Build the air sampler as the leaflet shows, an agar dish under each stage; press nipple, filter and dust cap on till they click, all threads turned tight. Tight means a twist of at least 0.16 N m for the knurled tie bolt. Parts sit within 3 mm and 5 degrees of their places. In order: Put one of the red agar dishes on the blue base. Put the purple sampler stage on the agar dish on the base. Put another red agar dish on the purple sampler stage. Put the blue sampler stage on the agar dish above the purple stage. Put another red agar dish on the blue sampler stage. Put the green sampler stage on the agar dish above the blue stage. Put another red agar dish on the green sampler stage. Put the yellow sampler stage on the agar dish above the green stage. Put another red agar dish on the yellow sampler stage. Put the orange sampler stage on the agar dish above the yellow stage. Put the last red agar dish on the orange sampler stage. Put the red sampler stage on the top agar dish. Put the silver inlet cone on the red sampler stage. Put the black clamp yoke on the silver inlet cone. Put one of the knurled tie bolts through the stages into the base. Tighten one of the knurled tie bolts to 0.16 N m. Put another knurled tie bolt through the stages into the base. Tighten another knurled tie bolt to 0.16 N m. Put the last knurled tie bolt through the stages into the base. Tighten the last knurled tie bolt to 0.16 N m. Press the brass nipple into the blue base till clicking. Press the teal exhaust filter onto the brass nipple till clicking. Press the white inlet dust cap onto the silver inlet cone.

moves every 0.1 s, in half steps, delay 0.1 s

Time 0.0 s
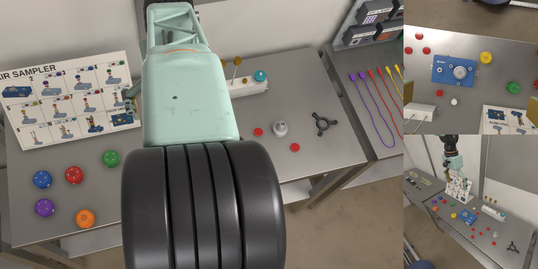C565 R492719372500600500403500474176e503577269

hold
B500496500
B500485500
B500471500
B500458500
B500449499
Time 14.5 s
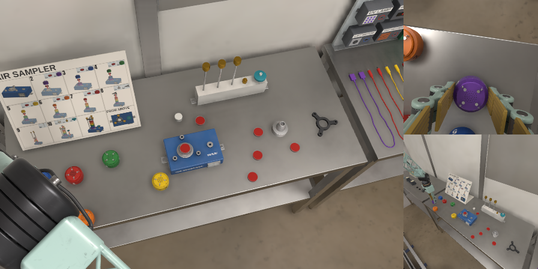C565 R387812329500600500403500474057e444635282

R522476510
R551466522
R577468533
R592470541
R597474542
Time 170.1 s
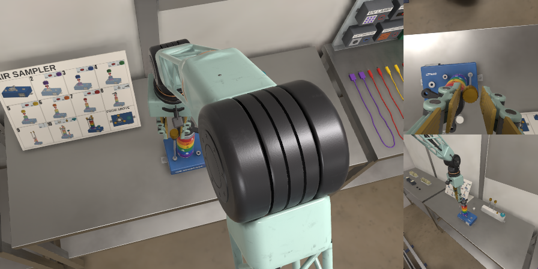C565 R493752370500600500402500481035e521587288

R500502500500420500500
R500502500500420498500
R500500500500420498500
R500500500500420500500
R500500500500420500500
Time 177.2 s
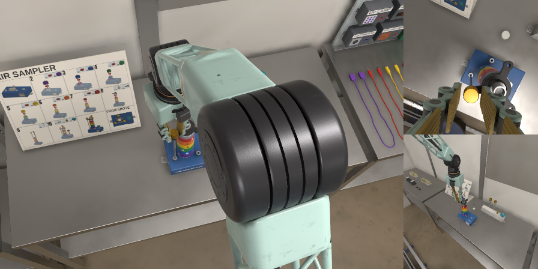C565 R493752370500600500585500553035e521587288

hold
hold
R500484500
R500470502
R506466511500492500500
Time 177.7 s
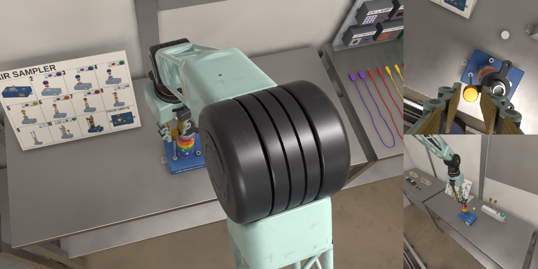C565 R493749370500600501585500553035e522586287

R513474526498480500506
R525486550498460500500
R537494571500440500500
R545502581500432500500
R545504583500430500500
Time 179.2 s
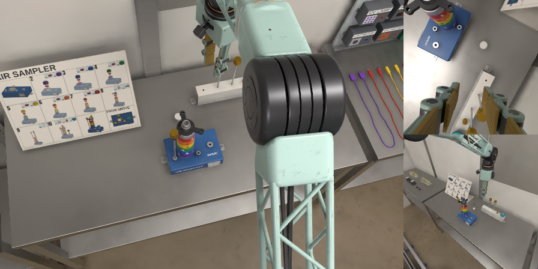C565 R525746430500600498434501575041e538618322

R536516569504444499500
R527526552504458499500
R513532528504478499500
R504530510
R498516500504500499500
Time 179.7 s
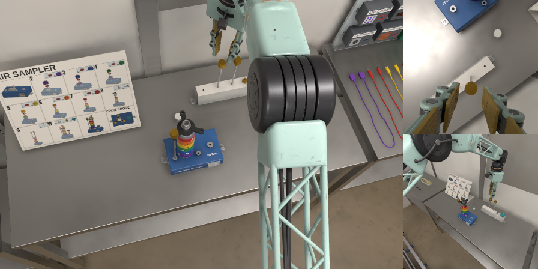C565 R531752441500600498414501550041e541631330

R498504500
hold
hold
R500514500
R502528502
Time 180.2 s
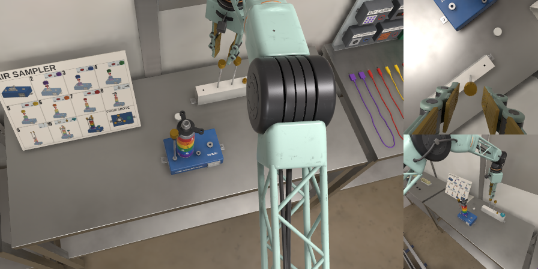C565 R531753441500600500414500550041e541630330

R502542502
R502542502
R500532500
R500520502
R500510500
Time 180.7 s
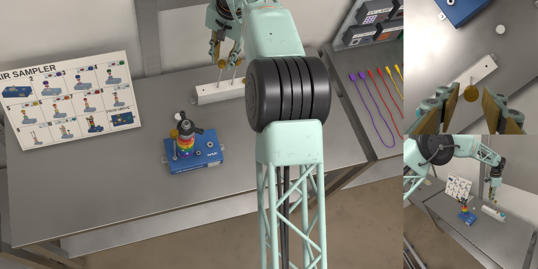C565 R531762441500600500414500550041e541634332

hold
hold
hold
R500500500500500500471
hold
hold
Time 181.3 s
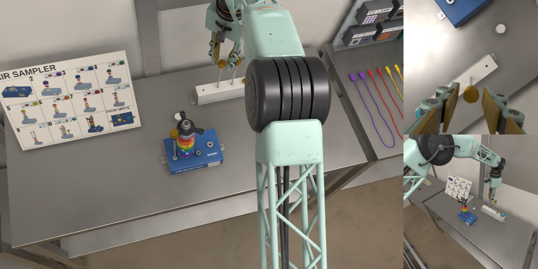C565 R531763441500600500414500550038e541634332

hold
hold
hold
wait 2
R500484500
R500464500
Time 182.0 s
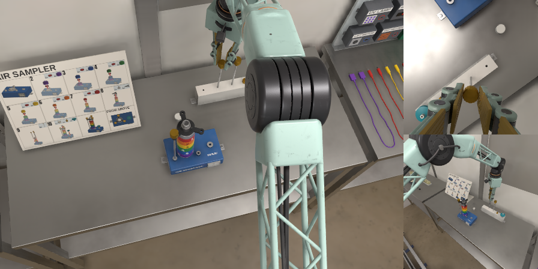C565 R531762441500600500414500550026e541633332

R500430500
R500406500
R500390500
R498392498500496500500
R492400491498478500500
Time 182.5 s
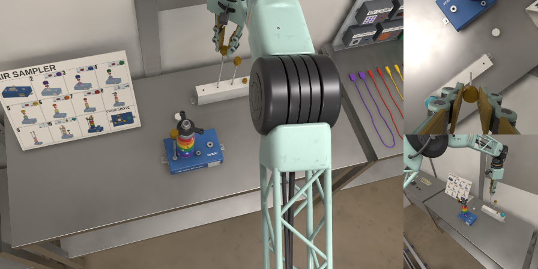C565 R531738441500600501413499550026e541624326

R486416478498456500500
R481440471500440498500
R478460465500432498500
R478474467498430500500
R480478467496428501500
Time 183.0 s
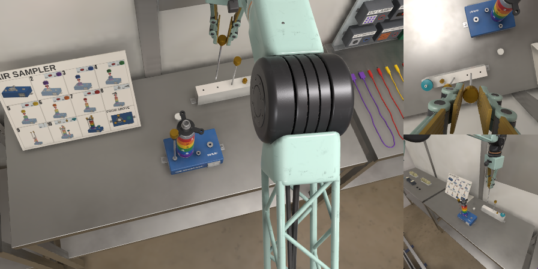C565 R526723434500600501400500497026e539613318

R480480465498428500500
R478480465498428500500
R478478465498430500500
R478478465498430498500
R478478465498430498500
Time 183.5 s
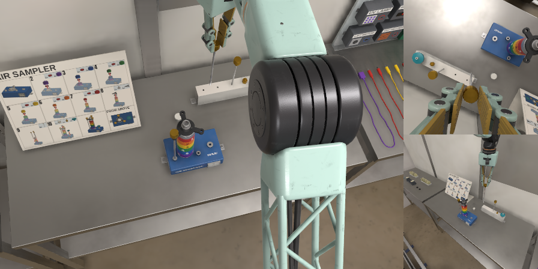C565 R520718424500600501423500436026e537604310

R478480465498428500500
R478480467498428500500
R478478465498428500500
R478478465498428500500
R478480465498430500500
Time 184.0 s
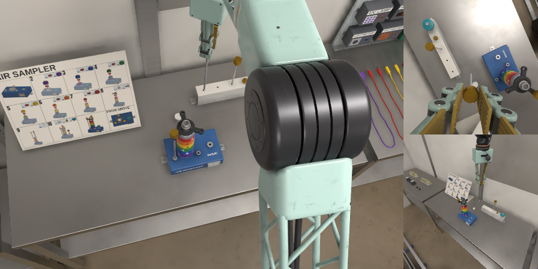C565 R514712415500600501481501402026e534597302

R478480465498430500500
R478478467500428500500
R478478465498428500500
R478480465498430500500
R478480465498430500500
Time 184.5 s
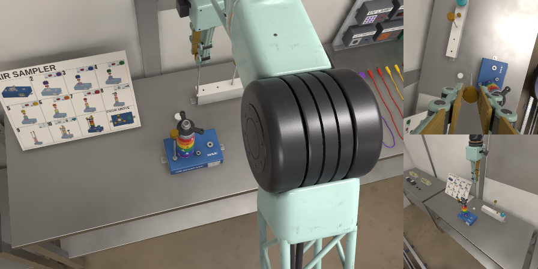C565 R508707406500600501546501411026e532590294

R480480465498428500500
R478480465498428500500
R478480465498430500500
R478480467498430500500
R478480467498430500500
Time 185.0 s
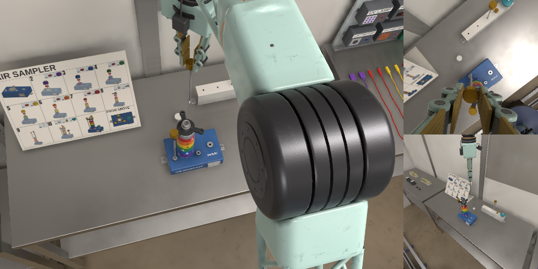C565 R503702397500600501591500459026e530584286

R480484469498436500500
R483490473498446500500
R489498484500464500500
R495508493498482500500
hold
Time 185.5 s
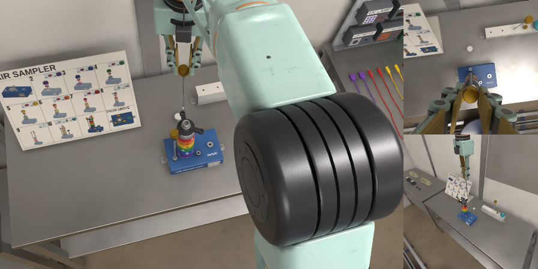C565 R499701391500600501600500501026e529581282

hold
hold
R500500500
R500502500
R500504498
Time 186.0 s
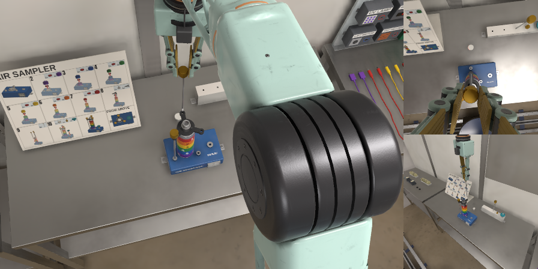C565 R499701391500600500600500501026e529581282

R499508496
R499512496
R500512498
R500514500
R500514500
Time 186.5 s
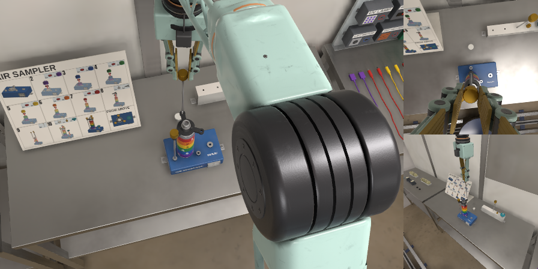C565 R499704390500600500600500501026e529582283

R500514500
R500510500
R500506500
hold
hold
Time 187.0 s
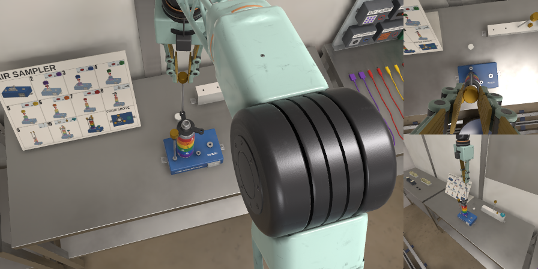C565 R499707390500600500600500501026e528582284

hold
R500512500
R500528500
R500552502
R500570502
R500582500
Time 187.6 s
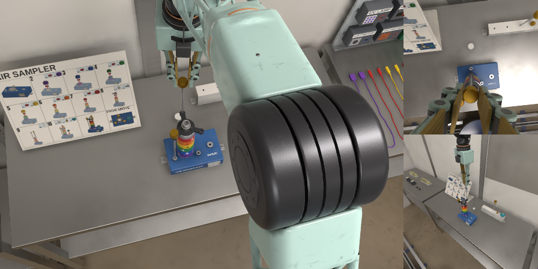C565 R499717390500600499600500501026e527585287

R500586500
R500582500
R500582502
R500578502
R500568502
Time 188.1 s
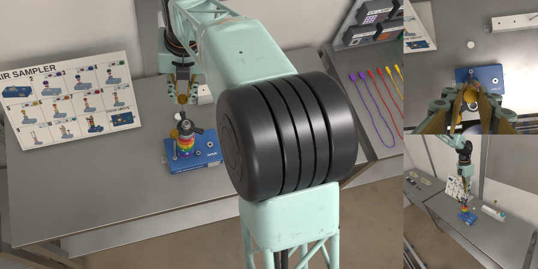C565 R499740391500600499600500501026e525592295

R500548500500500502500
R500528500
R502510500
hold
hold
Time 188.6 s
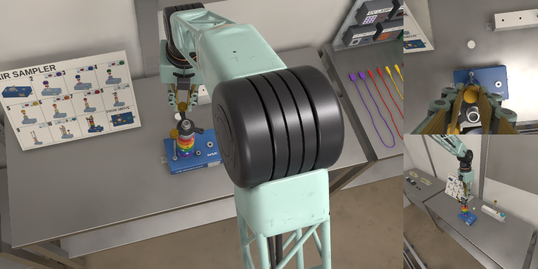C565 R499748391499600499600501501026e525595298

hold
R500506500
R500510498
R500514498
R500514498
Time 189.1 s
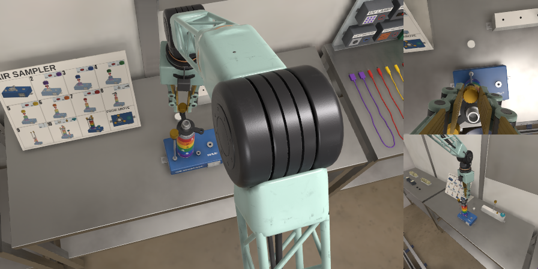C565 R499749391499600499600501501026e525596299

R500514500
R500512500
hold
hold
R500504500500522500500
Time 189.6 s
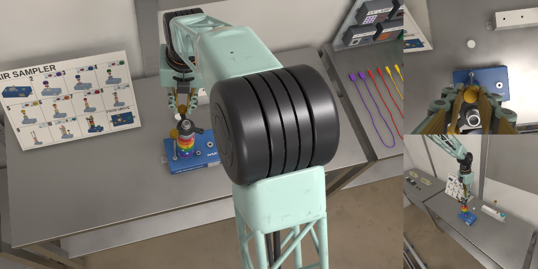C565 R499751391499600499600501501026e524596300

R500504500500548500500
R500504500500568500500
R500504500500576500500
R500504500500582498500
R500504500500584498500
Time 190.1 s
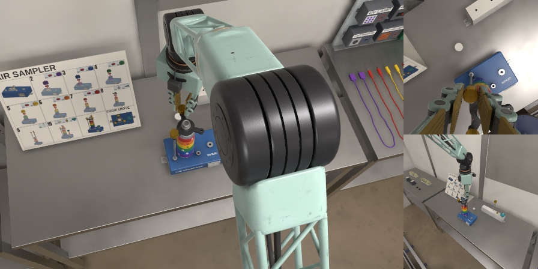C565 R499751391499600500583500444026e524596300

R500504500500582498500
R500504500500582500500
R500504500500582500500
R500504500500584500500
R500504500500584500500
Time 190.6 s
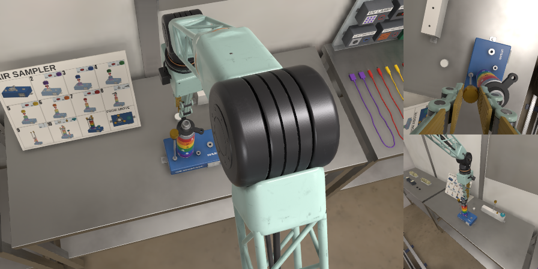C565 R499751391500600500520500402026e524596299

R500504500500584500500
R500504500500582500500
R500504500500582500500
R500504500500582500500
R500504500500584500500
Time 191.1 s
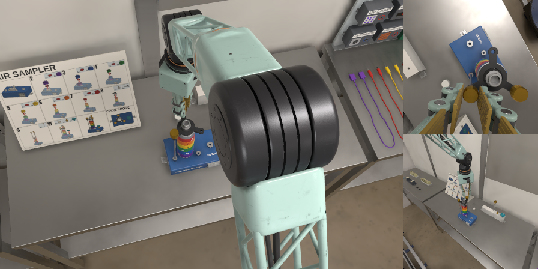C565 R499751391500600500447500415026e524596299

R500504500500582500500
R500504500500582500500
R500504500500582500500
R500504500500584500500
R500504500500584500500
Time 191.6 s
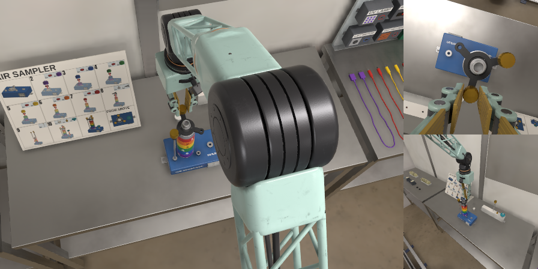C565 R499751390500600500403500476026e524596299

R500504500500582500500
R498504500500582500500
R498504500500584502500
R500504500500584502500
R500504500500584500500
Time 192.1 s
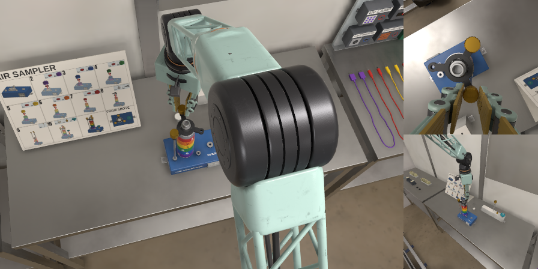C565 R499752390500600500414500550026e524596299

R498504500500582500500
R498504500500582500500
R498504500500584500500
R500504500500584502500
R500504500500582502500
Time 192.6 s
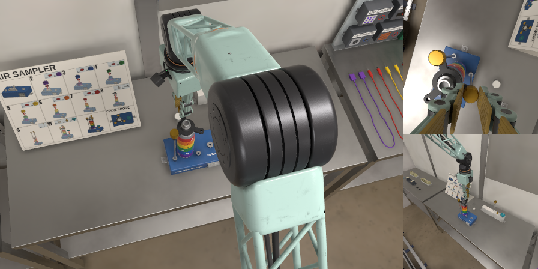C565 R499752391500600500473500596026e524596300

R498504500500582500500
R498504500500584500500
R498504500500584500500
R500504500500582500500
R498504500500582500500
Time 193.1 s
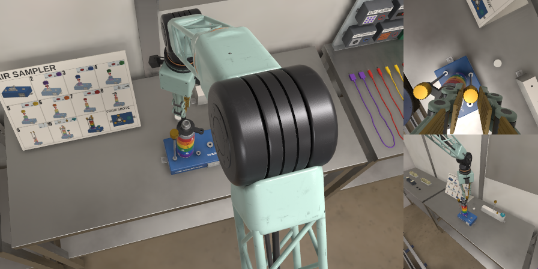C565 R499752391500600500547500588026e524596300

R500504500500582500500
R500504500500572500500
R500504500502558500500
R498504500500534500500
hold
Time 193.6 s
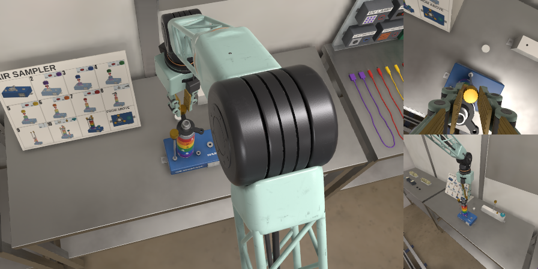C565 R499752391500600500587500549026e524596300

R500504500500502500500
hold
R500500500500500500500
hold
hold
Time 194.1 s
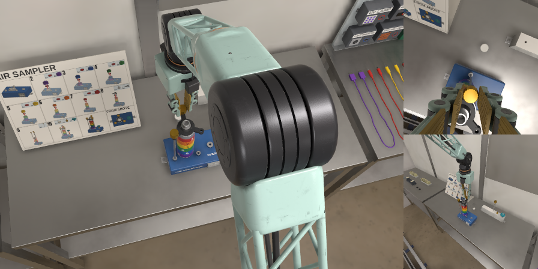C565 R499752391500600500588500548026e524596300

hold
R500500500500500500510
R500500500500500500509
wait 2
R500500500500498500500
R500502500500482500500
R500504500500460500500
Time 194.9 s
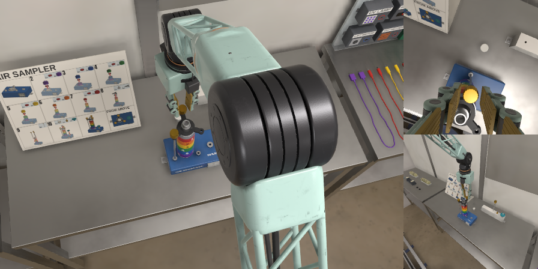C565 R499752391500600500587500550035e524596300

R500504500500440500500
R500502500500426500500
R500500500500420500500
R500498500500418500500
R500498500500418500500
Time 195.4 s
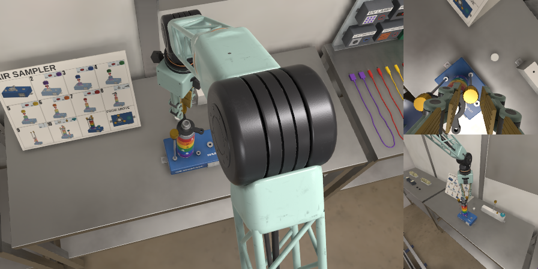C565 R499752391500600500541500591035e524596300

R500500500500420500500
R500502500500420500500
R500500500500420500500
R500498500500420500500
R500500500500420500500
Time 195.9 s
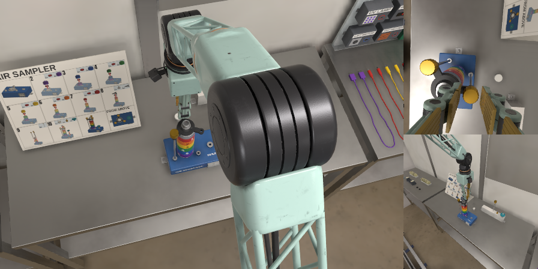C565 R499752391500600500467500594035e524596300

R500500500500420500500
R500500500500420500500
R500500500500420500500
R500500500500418500500
R500500500500420500500
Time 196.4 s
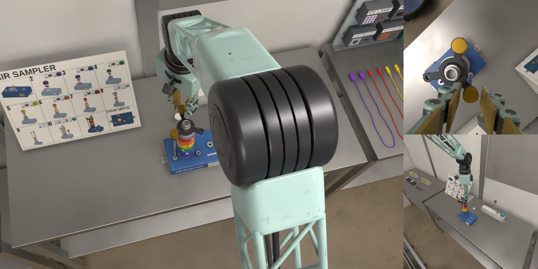C565 R499752391500600500411500545035e524596300

R500498500500420500500
R500500500500420500500
R500500500500420500500
R500500500500420500500
R500500500500420500500
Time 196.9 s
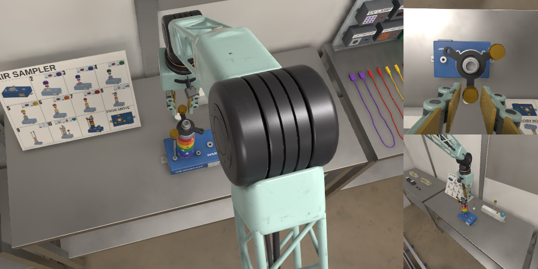C565 R499752390500600500404500472035e524596300

R500500500500420498500
R500500500500420498500
R500500500500418500500
R500500500500420500500
R500500500500420500500
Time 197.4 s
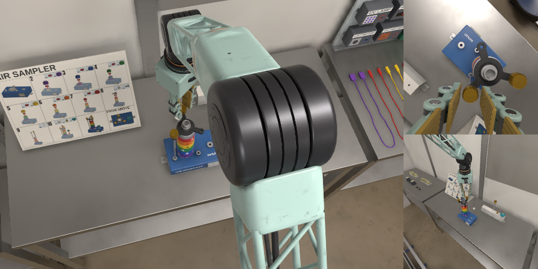C565 R499752390500600500450500413035e524596300

R498500500500420500500
R500500500500420500500
R500500500500420500500
R500500500500420500500
R500500500500420500500
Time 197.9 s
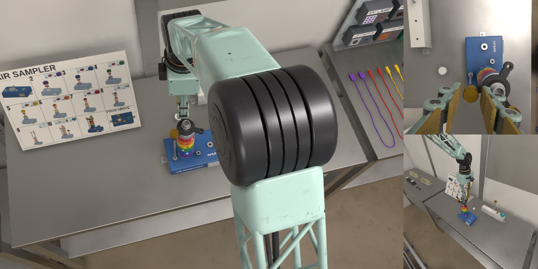C565 R498752391500600500523500403035e524596300

R500500500500428500500
R500500500500440500477
R500500500500462500500
hold
hold
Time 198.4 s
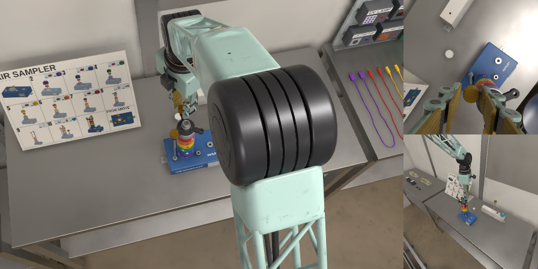C565 R498752390500600500569500428026e524596300

hold
hold
hold
R500500502500518500500
R500500502500542500500
R500500500500562500500
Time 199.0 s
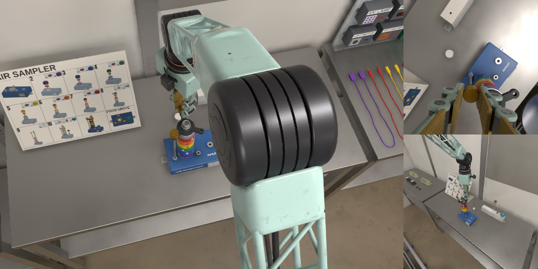C565 R498752390500600500562500421026e524596300

R500500500500574500500
R500500500500580500500
R500500500500580500500
R500500500500580500500
R500500500500582500500
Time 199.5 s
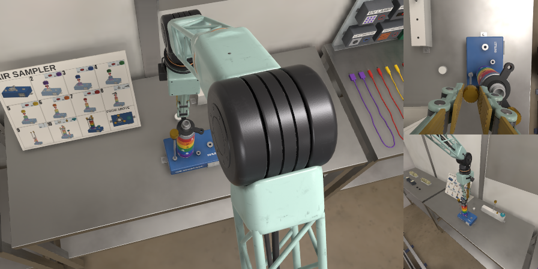C565 R498752391500600500496500400026e524596300

R500500500500582500500
R500500500500580500500
R500500500500580500500
R500500500500580500500
R500500500500580500500
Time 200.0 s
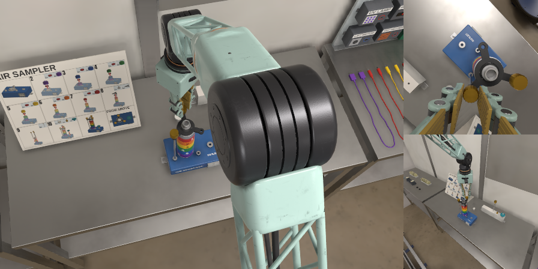C565 R498752391500600500428500431026e524596300

R500500498500580500500
R500500498500580500500
R500500498500580500500
R500500498500582500500
R500500498500582500500
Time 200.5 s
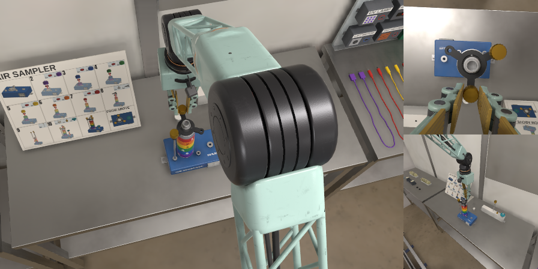C565 R499752391500600500400500499026e524596300

R500500498500580500500
R500500498500580500500
R500500498500582500500
R498500498500580500500
R498498498500580500500
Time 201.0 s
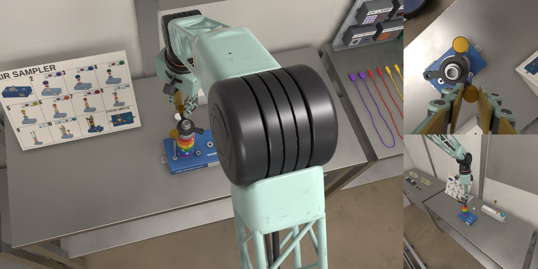C565 R499752391500600500427500568026e524596300

R498498498500580500500
R498498500500580502500
R498498500500582502500
R498498500500580502500
R498498500500580500500
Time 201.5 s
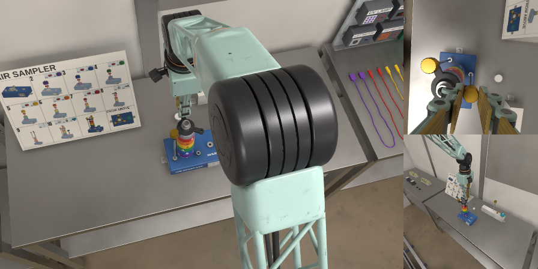C565 R499752391500600500494500600026e524596300

R498498500500580500500
R498498500500582502500
R498498500500582502500
R498498500500580500500
R498498500500570500500
